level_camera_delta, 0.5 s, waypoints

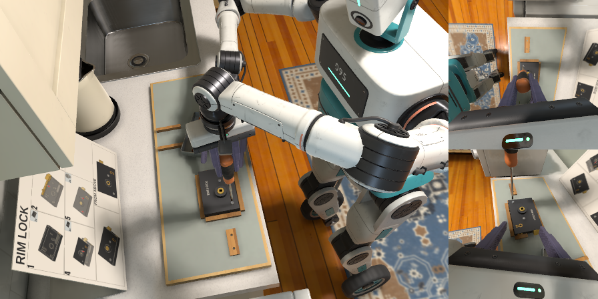R -95 950 625, -14 71 -69, -98 0 19, 90. L -70 804 510, 0 100 0, -95 0 -31, 28. Base. Camera 1932, -8 82 57, 100 9 0

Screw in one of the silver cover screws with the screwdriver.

R501500500500500500500 L500507500500498501472 B500500500
